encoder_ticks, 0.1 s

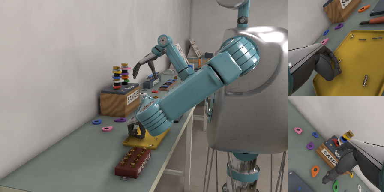R joints 45 17 13 99 22 -107 -17, 541 -360 220, 0 0 -100, 99 17 0, 96, tips 15 -12 123, 21 106 124, 4 106 125. L joints 55 20 -83 94 25 -58 62, 460 -17 -1, -6 -13 -99, -92 38 0, 0, tips 18 -38 106, 20 -53 107, 6 -44 68. Torso joints 366. Base. Camera 30 1142 517, 32 -92 -25, -95 -33 0
2558,2242,2201,3177,2303,828,1860,96,15,-12,123,21,106,124,4,106,125,2671,2279,1109,3117,2330,1389,2755,0,18,-38,106,20,-53,107,6,-44,68,366,0,0,2048

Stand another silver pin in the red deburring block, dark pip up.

2558,2242,2200,3177,2303,828,1860,96,15,-12,123,21,106,124,4,106,125,2672,2279,1109,3119,2332,1387,2754,0,19,-40,105,20,-51,107,6,-44,66,366,0,0,2048
